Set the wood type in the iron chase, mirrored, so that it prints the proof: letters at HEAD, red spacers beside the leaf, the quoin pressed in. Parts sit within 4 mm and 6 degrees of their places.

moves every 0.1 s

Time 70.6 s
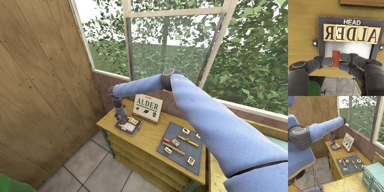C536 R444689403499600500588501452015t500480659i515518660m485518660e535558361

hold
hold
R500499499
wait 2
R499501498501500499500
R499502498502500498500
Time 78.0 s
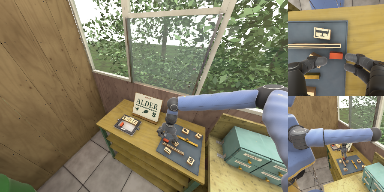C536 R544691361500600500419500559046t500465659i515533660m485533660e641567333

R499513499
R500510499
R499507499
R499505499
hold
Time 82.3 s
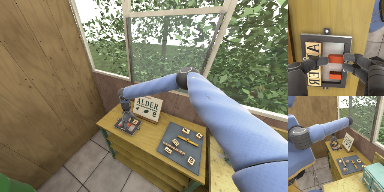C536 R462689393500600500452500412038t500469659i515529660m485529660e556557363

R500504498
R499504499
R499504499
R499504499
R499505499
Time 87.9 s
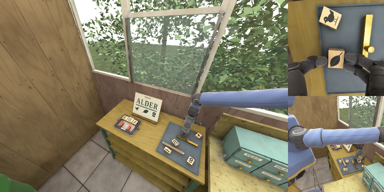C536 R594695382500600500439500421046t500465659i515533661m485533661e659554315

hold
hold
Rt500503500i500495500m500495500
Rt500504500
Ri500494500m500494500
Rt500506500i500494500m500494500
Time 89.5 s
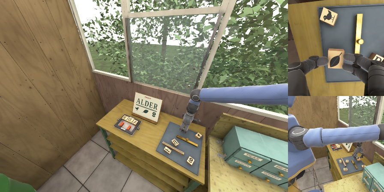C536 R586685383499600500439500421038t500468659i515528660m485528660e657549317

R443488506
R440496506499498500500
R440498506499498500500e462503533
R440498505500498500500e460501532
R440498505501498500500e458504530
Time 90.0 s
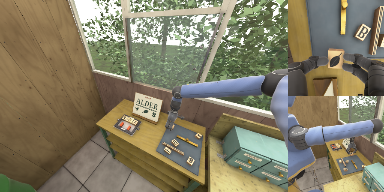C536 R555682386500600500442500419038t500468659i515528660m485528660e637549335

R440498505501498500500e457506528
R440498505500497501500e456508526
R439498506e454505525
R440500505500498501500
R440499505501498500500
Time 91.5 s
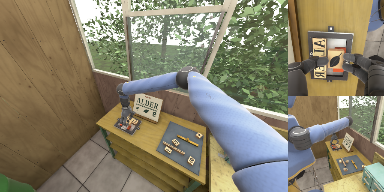C536 R458682397500600499452499412038t500468659i515528660m485528660e553556363

R479515501
R492509500
hold
hold
R500499498
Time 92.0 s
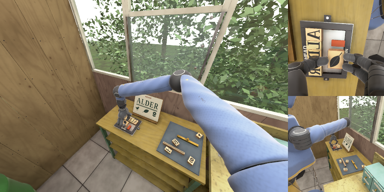C536 R453686398500600500452500412038t500468659i515528660m485528660e548560362

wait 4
R500499499
hold
hold
hold
R499501499
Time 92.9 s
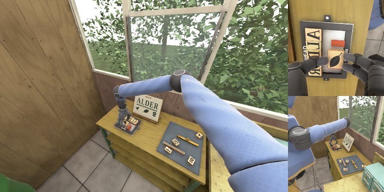C536 R453686398499600500452500412038t500468659i515528660m485528660e548560362

R499503499499499500500
R499504499
R500504499499500500500
R500504498
R499504498
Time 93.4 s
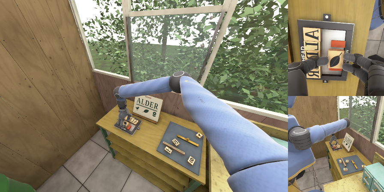C536 R453689398499600498453498412038t500468659i515528660m485528660e547562362

R499505499
R500505499
R500504499
R499504499
R499503499
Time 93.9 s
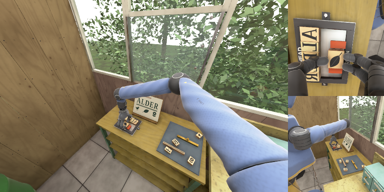C536 R453692398499600498453498412038t500468659i515528660m485528660e547564362

R500502499
R500501499
R499501499
R499501497
R498501496
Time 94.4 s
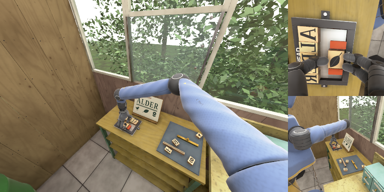C536 R453694397499600498453498412038t500468659i515528660m485528660e547565362

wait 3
Rt500503498i500498499m500498499
Rt500500501i500499500m500499500
R499498499t500498500i500502500m500502500
R500496499t500497500i500503500m500503500
R501487498t500496500i500505500m500505500
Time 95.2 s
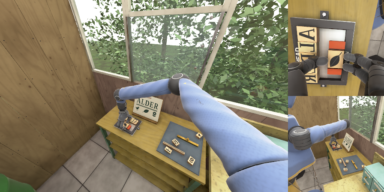C536 R453693397499600498452498412042t500466659i515530660m485530660e547565362

R505478496
R518473488500501500500t500499500
R534473479500502500500
R546481473500503500500
R552491470500504500500
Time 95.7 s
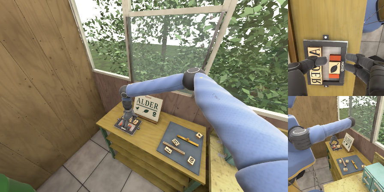C536 R469681387499600500449499414046t500465659i515533661m485533660e564557362

R554497468499504499500e555494495
R553499467499504499500e552494492
R552499467499504499500e555498490
R553500467499504499500e554501487
R553500468499503500500e554499484
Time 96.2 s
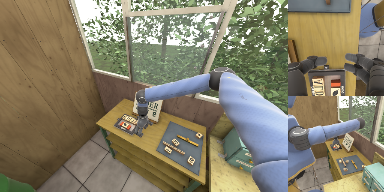C536 R498681370499600500443500418046t500465659i515533661m485533660e595554357

R553499468499503500500
R553498468499504499500
R553500468499504499500
R552500468499504499500e552500474
R552499468499504499500e552497471
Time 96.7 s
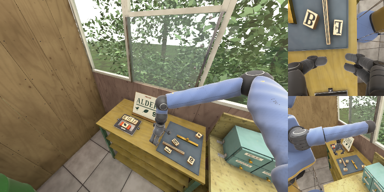C536 R527681352499600500437499422046t500465659i515533661m485533660e624555344

R552498468500503499500e553497467
R552499467500503499500e553501463
R552499468499504499500e553502459
R552499468499504499500e551499456
R552499469500504499500e552499450
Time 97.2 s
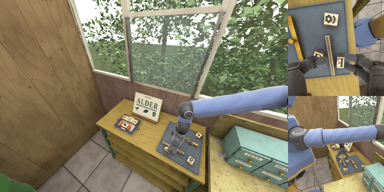C536 R557682335499600500432500427046t500465659i515533661m485533660e652554323

R551500469500504500500e550502445
R549504469499503499500e546505444
R544507473499503499500e539506447
R531512480e527510461
R517512489e515509478
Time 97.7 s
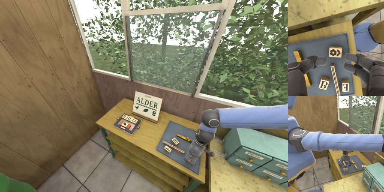C536 R579684322499600500428500430046t500465659i515533661m485533660e673555297

R506510495e506506492
hold
hold
hold
hold
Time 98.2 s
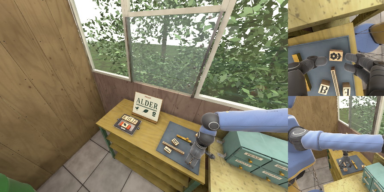C536 R581687321500600500428500430046t500465659i515533661m485533660e675557295

hold
hold
R497498500
hold
hold
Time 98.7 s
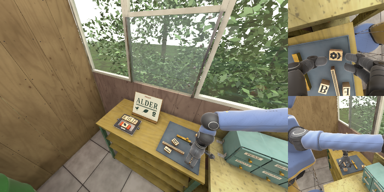C536 R580687322500600500428500430046t500465659i515533661m485533660e674557295

hold
R500506499
R500513499
R499513499
R499510499
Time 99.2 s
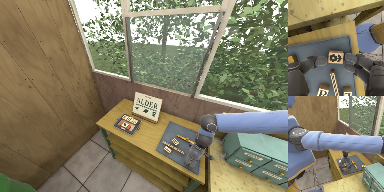C536 R580692322500600500428500430046t500465659i515533661m485533660e674560296

R499507499
R499504499
R499501499
hold
hold
Rt500504500i500494500m500495500
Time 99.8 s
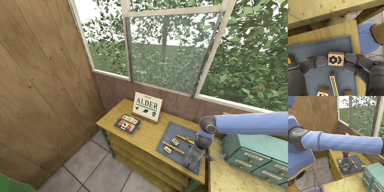C536 R581694321500600500428500430046t500465659i515533661m485533660e674562296

hold
Rm500495500
Rt500506500i500494500m500495500
Rt500500499i500499500m500495500
Rt500501499i500499499m500499500
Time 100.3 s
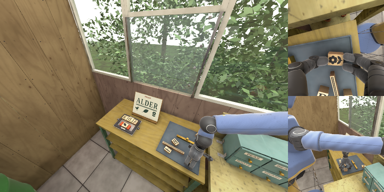C536 R581694321500600500428500430038t500468660i515528661m485528661e674562296

Rt500503497i500497498m500498498
Rt500506497i500496498m500497498
hold
Rt500506498m500496499
R498494499
R498484499
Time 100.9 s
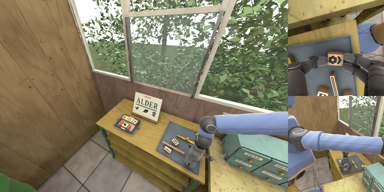C536 R580694321500600500428500430038t500468659i515528660m485528660e674562296

R492474504i500495498e499485502
R480468511500499500500e489480517
R465472519500498500500e475482535
R454482526500497499500e464490548
R449491530500497499500e457495552
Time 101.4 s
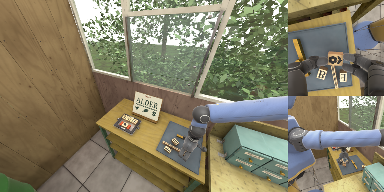C536 R567679330500600500430500428038t500468659i515528660m485528660e663552311

R447497530500497500500e456500548
R447499529500497501500e455502543
R448499528500497501500e455500539
R448498529501497500500
R448499529501497500500
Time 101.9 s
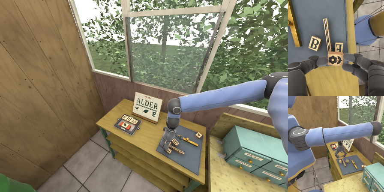C536 R539680346500600500435500424038t500468659i515528660m485528660e636552337

R447499530501497501500
R447499530501497501500e455502526
R448499529501497500500
R447498529501496500500
R447499529
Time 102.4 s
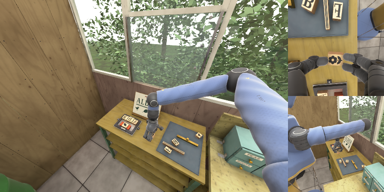C536 R510680363500600500439500420038t500468659i515528660m485528660e609554352

R448499529500497500500e453502518
R448498529501496501500e451500514
R448498530501497501500e451502513
R448500529501497500500e449505511
R448497530502497500500e449503509
